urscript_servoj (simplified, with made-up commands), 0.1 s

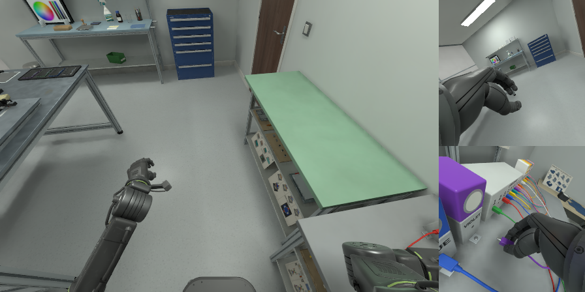R joints 23 20 90 85 -56 -80 78, 78 -705 921, 4 -26 -97, -98 -18 0, 8, tips 11 28 104, 19 48 105, 6 49 105, -8 36 47, -18 35 43. L joints -11 22 -12 133 -23 -65 60, 466 237 1015, 52 -3 -85, -76 -47 -45, 21, tips 12 -23 104, 20 -56 105, 6 -56 105, -8 -34 55, -18 -33 50. Torso joints 845. Base. Head 0 48. Camera 131 -1 1513, 67 0 -74, 0 -100 0
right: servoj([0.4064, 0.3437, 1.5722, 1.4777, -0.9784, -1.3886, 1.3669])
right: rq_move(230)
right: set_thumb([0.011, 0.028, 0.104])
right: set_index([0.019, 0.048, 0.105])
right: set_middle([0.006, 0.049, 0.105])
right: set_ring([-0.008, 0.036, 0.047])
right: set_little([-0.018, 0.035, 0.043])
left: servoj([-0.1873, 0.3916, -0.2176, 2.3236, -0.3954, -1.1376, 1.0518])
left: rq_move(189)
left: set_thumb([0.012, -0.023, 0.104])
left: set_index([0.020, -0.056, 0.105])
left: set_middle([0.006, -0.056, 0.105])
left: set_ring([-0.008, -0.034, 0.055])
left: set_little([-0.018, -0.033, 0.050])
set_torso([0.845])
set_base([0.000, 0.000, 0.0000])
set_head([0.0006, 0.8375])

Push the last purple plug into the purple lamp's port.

right: rq_move(255)
right: set_thumb([0.014, 0.046, 0.098])
right: set_index([0.018, 0.039, 0.101])
right: set_middle([0.005, 0.042, 0.102])
left: rq_move(188)
set_base([0.000, 0.000, 0.0001])
